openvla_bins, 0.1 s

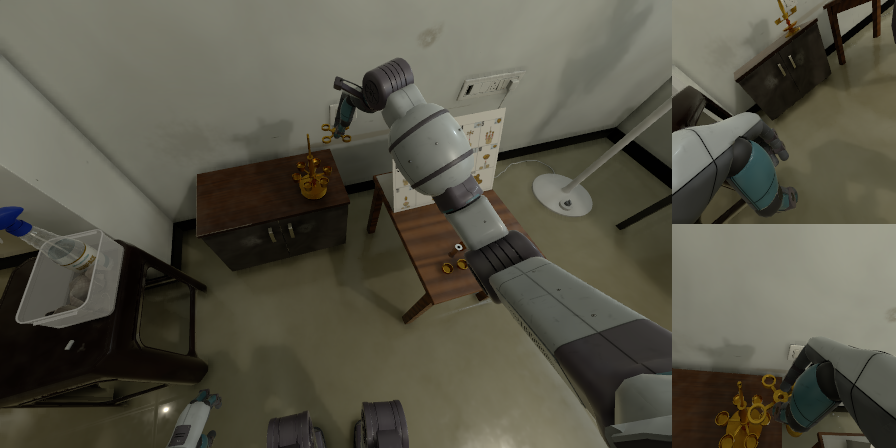R 7 -290 771, -38 49 79, 1 -85 53, 8, tips 23 38 153, 24 78 155, 9 55 78. L -339 538 699, 0 54 84, 12 84 -53, 45, tips 21 -25 153, 30 -91 154, 6 -91 154. Base. Head -7 58. Camera 1214, 0 -53 -85

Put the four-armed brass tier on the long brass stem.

126 127 128 128 128 128 0 128 128 128 128 128 128 128 128 128 128 128 128 128 128 128 98 128 128 128 128 128 128 128 128 128 128 128 128 128 128
